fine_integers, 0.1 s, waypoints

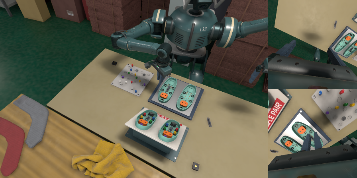R 419 -130 117, -1 0 -100, -73 -69 0, 13. L 471 342 271, -1 -1 -100, 0 -100 1, 110. Base. Camera 1145 -99 897, -61 -16 -77, -24 97 -1
41925,-13021,11662,28851,-12414,-138,1271,47131,34243,27073,31355,8,-112,11000,0,0,0

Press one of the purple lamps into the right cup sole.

41861,-13024,11688,28860,-12429,-126,1271,47132,34300,27048,31420,7,1,11000,2386,4151,-1434
